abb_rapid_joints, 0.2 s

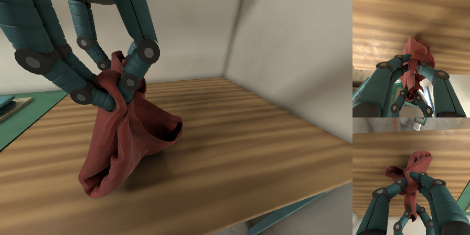R joints 103 22 -71 109 89 -90 -3, 307 93 203, 11 4 -99, -37 93 0, 0, tips 0 -11 145, 12 4 146, -12 6 148. L joints 89 58 -66 110 -81 93 4, 405 136 204, -6 -3 -100, 37 -93 0, 0, tips 0 10 146, 12 -7 147, -12 -5 147. Torso joints 482. Base. Head 7 36. Camera 195 11 254, 81 10 -58, 12 -99 0
T_ROB_R: MoveAbsJ [103.0,21.5,-71.0,109.2,89.2,-90.1,-3.0], vmax, fine, tool0;
T_ROB_R: g_MoveTo 0.0;
T_ROB_R: Set_thumb [0.0,-10.5,145.0];
T_ROB_R: Set_index [11.5,4.3,146.0];
T_ROB_R: Set_middle [-11.5,5.8,147.6];
T_ROB_L: MoveAbsJ [88.9,57.7,-66.0,109.9,-80.6,92.8,3.5], vmax, fine, tool0;
T_ROB_L: g_MoveTo 0.0;
T_ROB_L: Set_thumb [0.0,10.4,145.9];
T_ROB_L: Set_index [11.5,-6.5,147.1];
T_ROB_L: Set_middle [-11.5,-5.3,146.6];
Set_torso [482.4];
Set_base [0.0,0.0,0.0];
Set_head [6.8,35.6];

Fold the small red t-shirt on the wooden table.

T_ROB_R: MoveAbsJ [103.3,20.7,-70.8,108.4,89.3,-90.2,-2.9], vmax, fine, tool0;
T_ROB_R: Set_thumb [0.0,15.6,130.1];
T_ROB_R: Set_index [11.5,-15.1,135.5];
T_ROB_R: Set_middle [-11.5,-17.5,134.5];
T_ROB_L: MoveAbsJ [88.7,58.6,-65.7,110.4,-80.2,93.0,3.2], vmax, fine, tool0;
T_ROB_L: Set_thumb [0.0,-18.6,128.5];
T_ROB_L: Set_index [11.5,17.3,134.4];
T_ROB_L: Set_middle [-11.5,15.9,135.4];
Set_base [0.0,-0.1,0.0];
Set_head [6.7,35.6];
